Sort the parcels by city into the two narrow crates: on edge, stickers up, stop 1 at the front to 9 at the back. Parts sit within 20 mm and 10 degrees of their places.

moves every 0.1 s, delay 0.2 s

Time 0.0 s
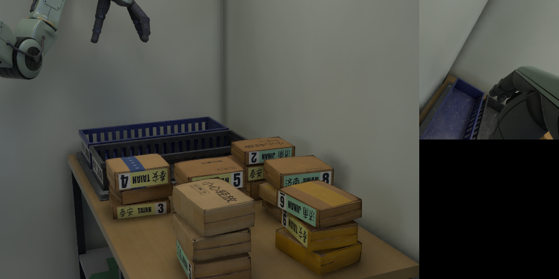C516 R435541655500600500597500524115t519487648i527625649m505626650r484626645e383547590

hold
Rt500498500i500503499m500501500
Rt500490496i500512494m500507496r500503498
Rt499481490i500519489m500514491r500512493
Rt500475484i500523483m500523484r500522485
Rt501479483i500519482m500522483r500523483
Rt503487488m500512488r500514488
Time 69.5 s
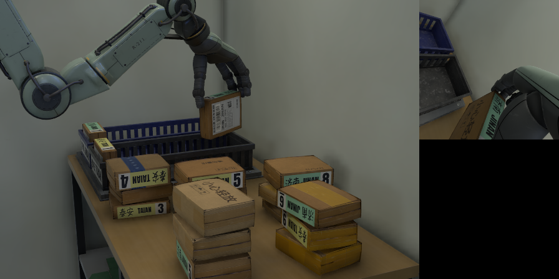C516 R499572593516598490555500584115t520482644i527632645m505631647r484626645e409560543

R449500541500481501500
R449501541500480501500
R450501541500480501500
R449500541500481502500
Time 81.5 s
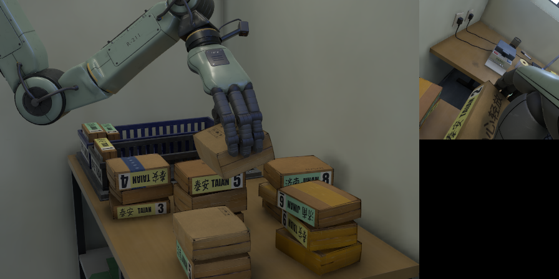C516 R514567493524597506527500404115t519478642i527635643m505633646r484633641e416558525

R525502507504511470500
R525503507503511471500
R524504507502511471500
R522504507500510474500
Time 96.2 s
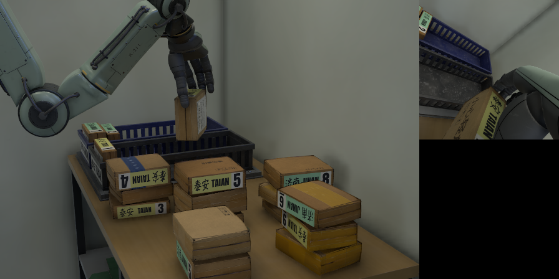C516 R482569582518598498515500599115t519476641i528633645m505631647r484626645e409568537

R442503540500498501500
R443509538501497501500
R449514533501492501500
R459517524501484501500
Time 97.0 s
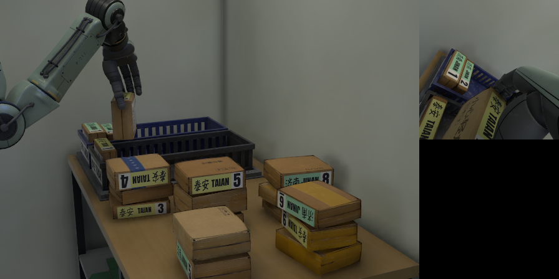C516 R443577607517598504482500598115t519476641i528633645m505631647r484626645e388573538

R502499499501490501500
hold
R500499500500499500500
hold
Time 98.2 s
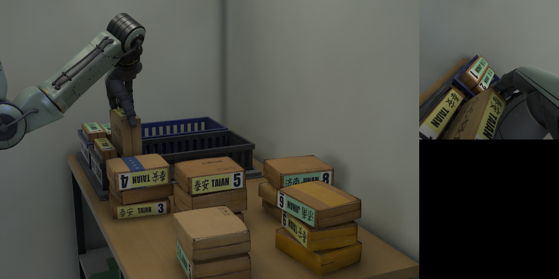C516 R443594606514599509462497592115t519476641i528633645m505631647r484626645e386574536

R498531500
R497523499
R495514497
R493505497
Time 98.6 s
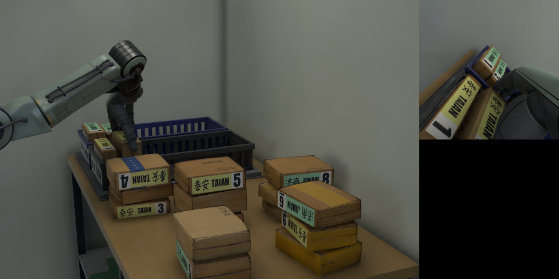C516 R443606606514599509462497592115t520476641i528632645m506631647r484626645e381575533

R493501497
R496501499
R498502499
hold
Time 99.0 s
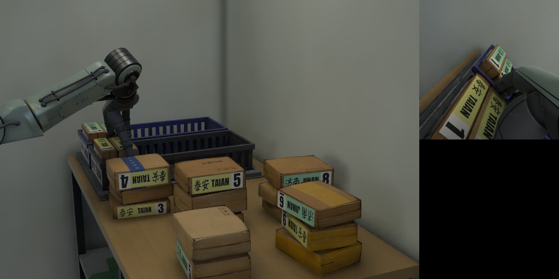C516 R441607605514599510462496593115t520476641i527632645m505631647r484626645e378575531

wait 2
Rt504503502i500492503m500497501
R499499499t501500500i500500501m501500500
R499498498t500500499i500501500m500501500r500501500
R499498498t499500499i500499500m500501499
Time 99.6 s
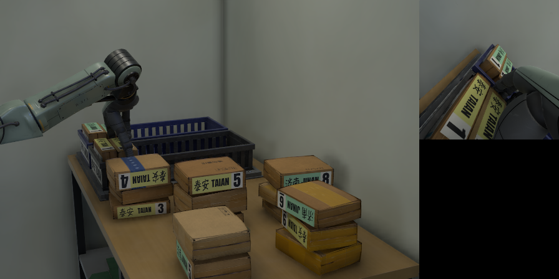C516 R441607605514599509462497593115t520474641i527634645m505631647r484626645e378575531

R499498498t500500499i500500499r500502499
R499497498t500499499i500499499m500500498r500502499
R500498498t500495497i500503497m500504496r501505497
R500499499t497494497i501508493m500510492r501508495
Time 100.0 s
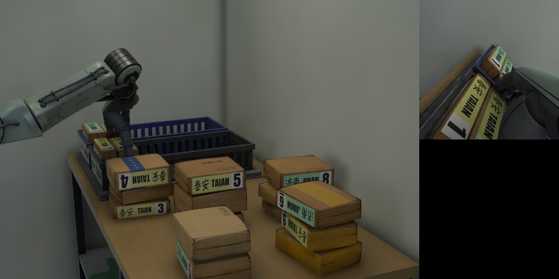C516 R441607605514599509462497593115t520473639i527636643m505634645r483628644e378575531

Rt499495497i501508493m500509492r502513491
Rt500499499i500504497m500506496r502512491
R500499500t502502501m500501500r500509494
R500494500i500499502r499503498
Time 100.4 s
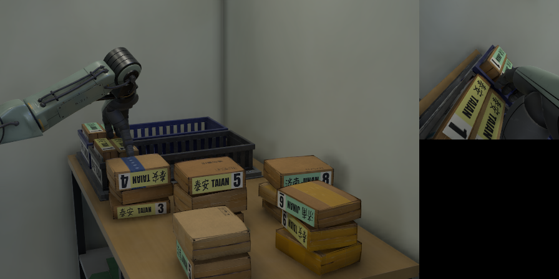C516 R441607604514599509462497592115t518468636i527644636m505643637r485641636e378575531

R501486499500501500500
R502474495500504500500
R505466490500508500500i500499500
R510470480500516500500
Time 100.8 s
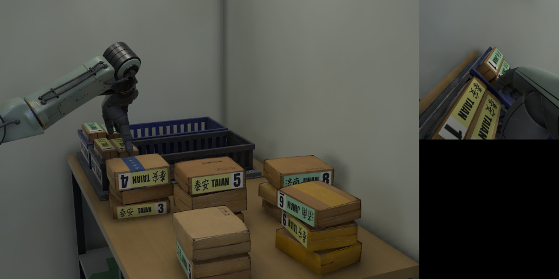C516 R441598603515598509466497594115t520469637i527643638m505643639r484644634e379575532

R515480471499523500500i500499500r500498501
R518490465499528500500t500501501m500499501
R519497462499531500500r500499501
R520500461499531499500t500501500
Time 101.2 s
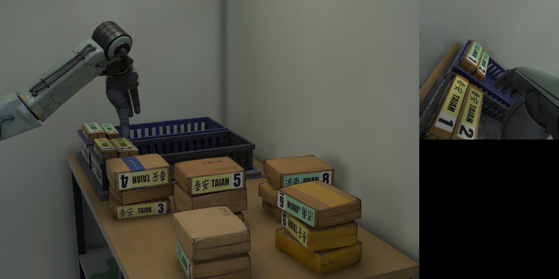C516 R447590592517599504496497600115t520470637i527642638m505643639r484643635e375575529

R520501461499531499500
R520501462499531499500
R520501462498532499500
R521501461498531499500
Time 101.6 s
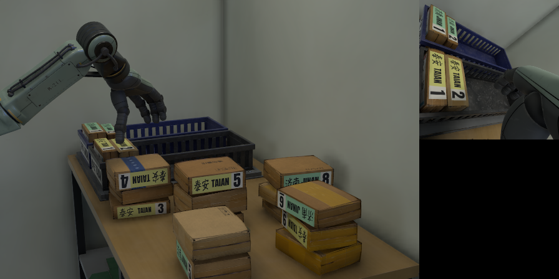C516 R457590575517599496543497590115t520471638i527642638m505642640r484643635e366574527

R521501461499531499500
R521501461499531500500
R521501461498531500500
R521500461498532500500
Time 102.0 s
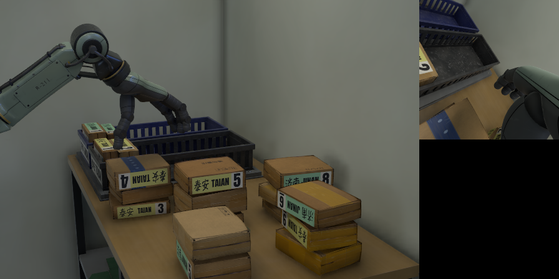C516 R466590557512599488579498561115t520471638i527642638m505642640r484643635e364574527

R521501461498531500500
R522501461498531500500
R522500461498531500500
R521500461498531500500
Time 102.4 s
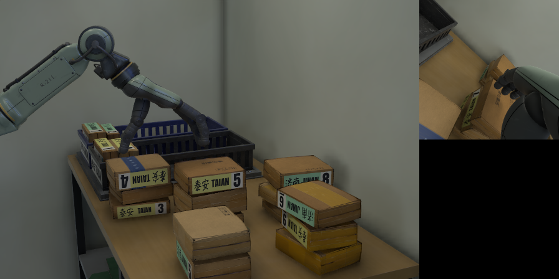C516 R475590540504598483599499517115t520471638i527642638m505642640r484643635e370575528

R521501460498531500500
R522501460498531500500
R522500460498531500500
R522500460499531500500
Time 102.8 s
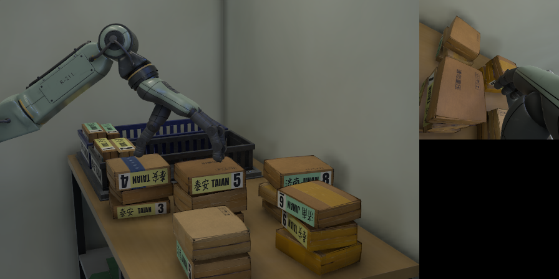C516 R486590521494598482593499464115t520471638i527642638m505642640r484643635e382574530

R522501460499531501500
R521504459499531501500
R521508460499531501500
R520518462498529501500
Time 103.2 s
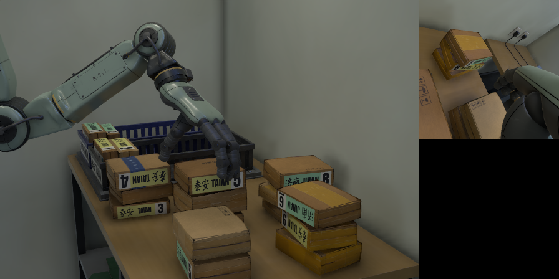C516 R494591505486598487570501429115t520471638i527642638m505642640r484643635e400571530

R518526465498526500500
R513525474499520500500
R509518483499513500500
R504510491499507500500
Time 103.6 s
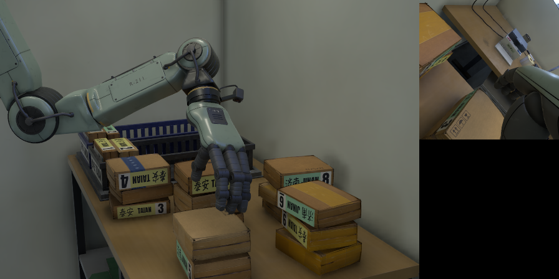C516 R502600491481598493538501407115t520471638i527642638m505642640r484643635e415566527

hold
hold
R499504501
R499509500
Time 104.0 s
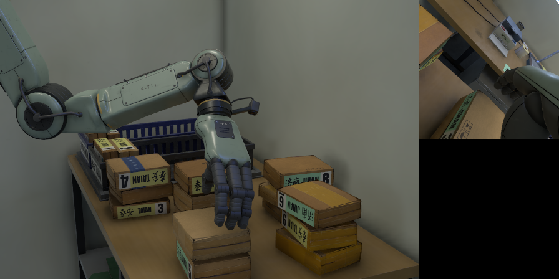C516 R503603489480598493532500405115t520471638i527642638m505642640r484643635e417565526

R498514500500499500500
R497518500t500499500
R497516500
R497510499
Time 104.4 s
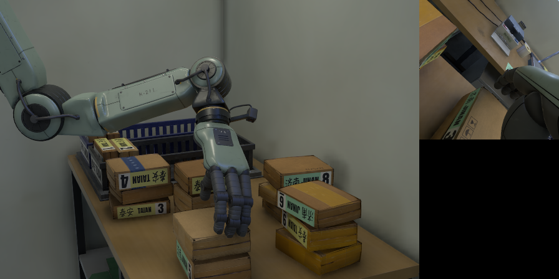C516 R502609489480598493533500406115t520471638i527642638m505642640r484643635e415566526

R499505499
hold
hold
Rt500502501i500499501m500498502r500498501
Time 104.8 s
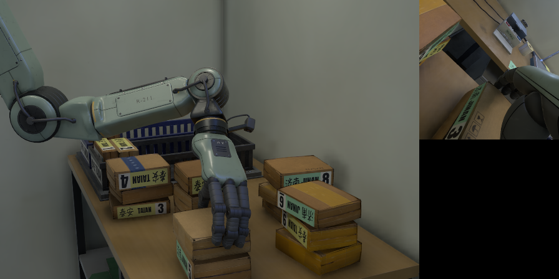C516 R501611489480598493533500406115t520470638i527642638m505642640r484643635e414567526

Rt500505503i500496504m500495504r500495504
Rm500494504
Rt500504502i500494504m500494504r500495503
Ri500492504m500494503r500494504
Rt500501501i500493504m500495503
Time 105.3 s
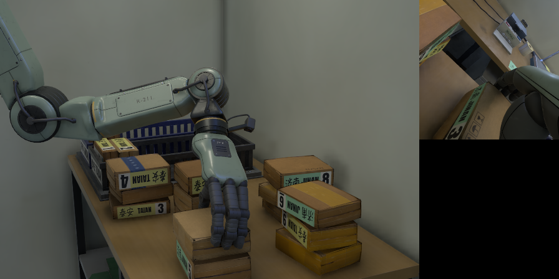C516 R501611489480598493533500406115t520475640i527637642m505636644r484637639e414567526

Rt500502501i500499500m500495503r500495503
Rt500503502i500501499m500495503r500494503
Rt500504503m500495503r500495503
Rt500504503m500499501r500495502
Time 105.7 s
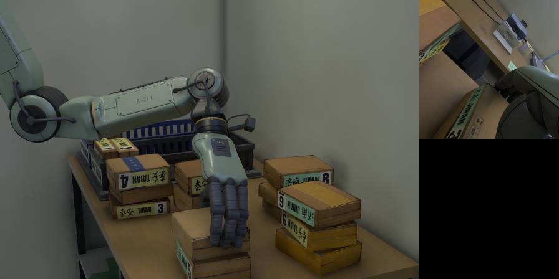C516 R501611489480598493533500406115t520478642i527634644m505629648r484630644e414567526

Rt500505503i500501500m500500499r500495501
Rt500505501i500499500m500497500r500499500
Rt500511503i500495502m500494501
Rt500516504i500492503m500492502
Rt500515504i500493503r500497501
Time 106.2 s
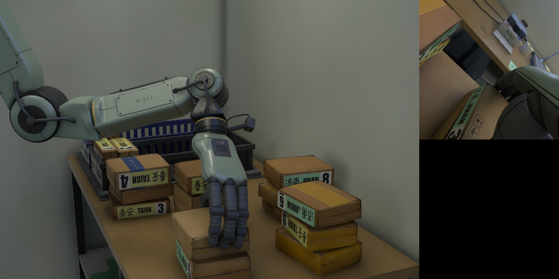C516 R501611489480598493533500406115t520481644i527633644m505628649r484628644e414567526

Rt499515503i500494502m500491501
Rt499514503m500491501r500496501
hold
Rt498511502i500494502
R500499500
R500493500
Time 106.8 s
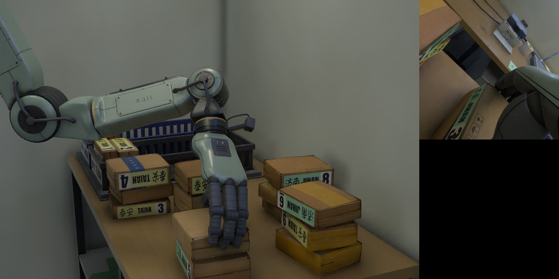C516 R501611489480598493533500406115t520486646i527631645m505628649r483628644e414567526

R500485500
R500470501500499499500
R501457503500499498500
R506451509502497493500t496510502m501490502r501495501
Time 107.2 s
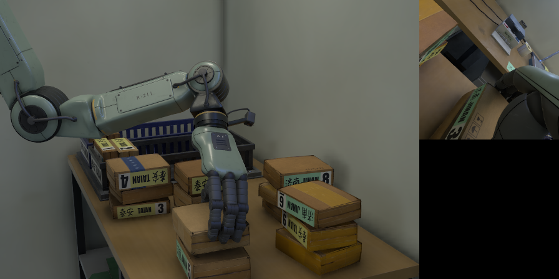C516 R501604489481598493533500406115t521486646i527631645m505628649r483628644e414567526

R512450517505493488500
R518452527508489482500
R522458533511486477500
R524471535513485475500
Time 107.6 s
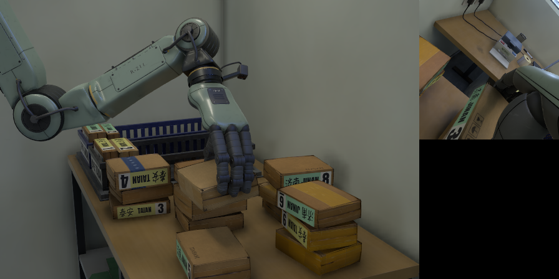C516 R509581499504600502545500411115t520485646i527631645m505628649r484628644e415566527

R525484535515485475500
R526495535517485476500
R527500536518485477500
R528503535519485478500
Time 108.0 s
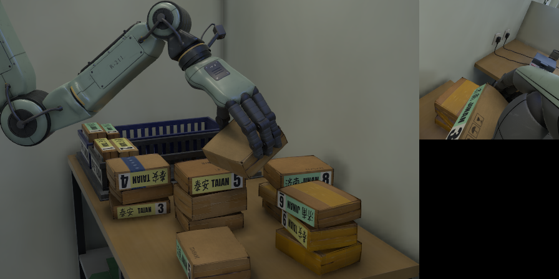C516 R521574516535589530565500424115t519485646i527631645m505628649r484628644e406570526

R527504534521486479500
R525504531521487481500
R523503528519488484500
R521503524518490486500t498509501
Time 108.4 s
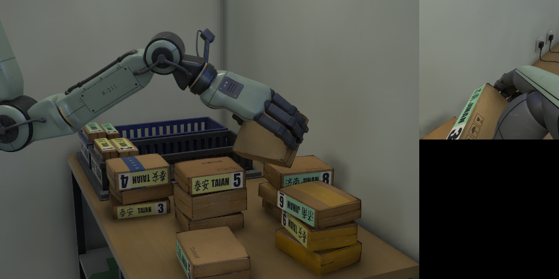C516 R532574531546566559579499439115t519485646i527631645m505628649r484628644e400571525

R519503521516492489500
R518503519515492491500
R517504519515492491500
R516508517514493492500
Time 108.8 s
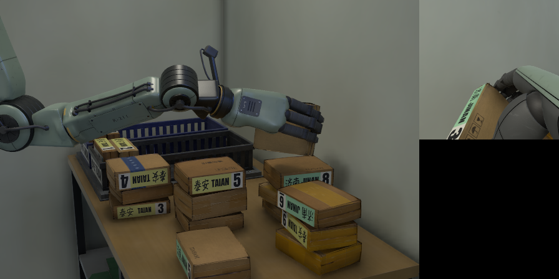C516 R540574543545542579587499451115t519486646i527631645m505629649r484629644e404570524

R515512515512494494500
R511514511509496496500
R506515505505498498500
R502512501
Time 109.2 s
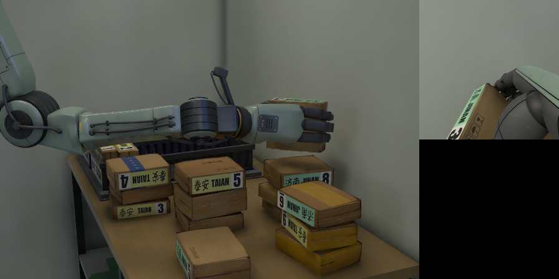C516 R546579551539522590592498460115t519486646i527631645m505629649r484629644e410568523

hold
hold
R499500500
hold
